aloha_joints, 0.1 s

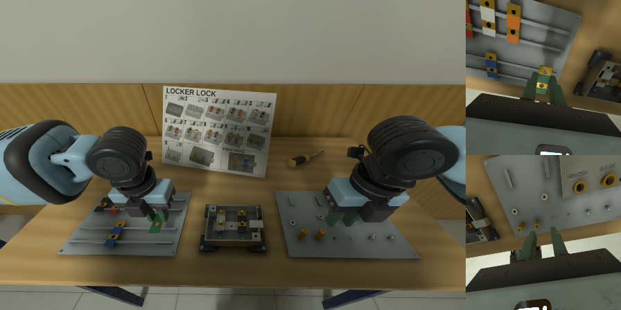R joints 135 59 -98 131 100 -89 71, 384 -241 103, 0 0 -100, 1 -100 0, 29. L joints 122 48 -90 125 92 -91 76, 410 190 69, 0 1 -100, -1 -100 -1, 23. Torso joints 381. Base. Head 0 40. Camera 209 0 443, 77 0 -64, 0 -100 0
[2.121, 0.843, -1.570, 2.189, 1.612, -1.593, 1.334, 0.21, 2.357, 1.037, -1.716, 2.295, 1.743, -1.550, 1.237, 0.26, 0.381, 0.000, 0.000, 0.000, 0.001, 0.699]

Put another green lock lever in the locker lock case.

[2.115, 0.680, -1.569, 2.116, 1.609, -1.583, 1.424, 0.14, 2.354, 1.037, -1.718, 2.295, 1.740, -1.547, 1.236, 0.26, 0.382, 0.000, 0.000, 0.000, 0.002, 0.699]
